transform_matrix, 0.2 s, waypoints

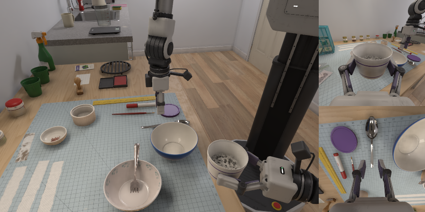R 530 -353 95, 0 1 -100, 73 68 0, 34. L 688 -61 148, 26 -97 0, -97 -26 0, 76. Camera 1016 3 514, -66 -49 -57, -59 81 -1
right matrix: -0.680 0.733 0.002 0.530 0.733 0.680 0.005 -0.353 0.003 0.005 -1.000 0.095; gripper: 0.034
left matrix: 0.003 -0.966 0.258 0.688 -0.002 -0.258 -0.966 -0.061 1.000 0.002 -0.003 0.148; gripper: 0.076

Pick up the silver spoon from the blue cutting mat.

right matrix: -0.668 0.745 -0.002 0.531 0.745 0.668 -0.001 -0.354 0.001 -0.003 -1.000 0.081
left matrix: 0.001 -0.966 0.258 0.688 -0.001 -0.258 -0.966 -0.061 1.000 0.001 -0.002 0.148; gripper: 0.065
